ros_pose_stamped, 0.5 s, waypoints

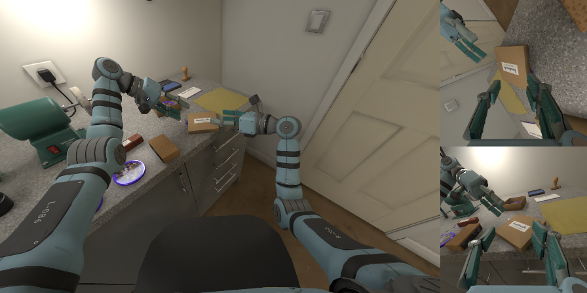R 543 -34 71, 56 79 -23, 75 -61 -25, 70. L 598 118 78, 23 -71 -67, 9 70 -71, 50. Camera 100 -5 387, 69 -4 -72, -6 -100 0
right_pose: {position: {x: 0.5431, y: -0.0335, z: 0.0706}, orientation: {x: -0.738, y: -0.268, z: -0.509, w: 0.352}}
right_gripper: {position: 0.0699}
left_pose: {position: {x: 0.5976, y: 0.1180, z: 0.0779}, orientation: {x: -0.003, y: 0.914, z: -0.387, w: 0.125}}
left_gripper: {position: 0.0503}

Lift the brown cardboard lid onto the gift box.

right_pose: {position: {x: 0.5433, y: -0.0336, z: 0.0675}, orientation: {x: -0.738, y: -0.268, z: -0.509, w: 0.352}}
left_pose: {position: {x: 0.5969, y: 0.1181, z: 0.0746}, orientation: {x: -0.003, y: 0.914, z: -0.387, w: 0.125}}
